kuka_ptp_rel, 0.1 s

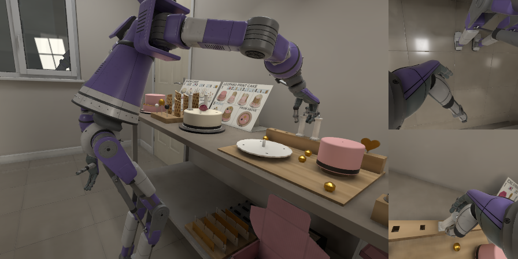R joints 101 66 -93 84 54 -55 61, 577 -442 933, -1 0 -100, 88 -48 -1, 38, tips 15 20 125, 24 73 125, 6 73 125, -10 40 66. L joints -20 17 -2 50 65 -43 -15, -192 225 534, -69 -60 -40, -40 -14 90, 96, tips 15 12 123, 21 -106 124, 4 -106 125, -13 -107 122. Torso joints 462. Base. Camera -303 -889 1079, 56 79 -24, 82 -57 6

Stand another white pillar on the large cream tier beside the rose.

R: GRIP(28.0)
R: SET_thumb({thumb_x 0.0, thumb_y 1.5, thumb_z 0.0})
R: SET_index({index_x 0.0, index_y -1.5, index_z 0.0})
R: SET_middle({middle_x 0.0, middle_y -1.5, middle_z 0.0})
